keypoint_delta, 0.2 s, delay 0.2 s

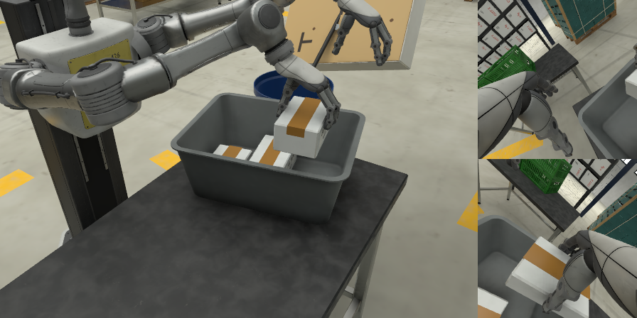R 143 450 832, -1 100 1, 92 1 -39, 96, tips 9 -8 133, 25 104 136, 6 105 135, -11 104 131. L 292 378 1016, 0 100 0, -82 0 57, 104, tips 9 10 133, 25 -112 135, 6 -113 135, -11 -113 131. Camera 1474, -1 56 83, 100 3 0

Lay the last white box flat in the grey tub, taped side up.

R511501517515502492489500507t495513502i500493501m500498500r500495500 L499500500501499500501499500
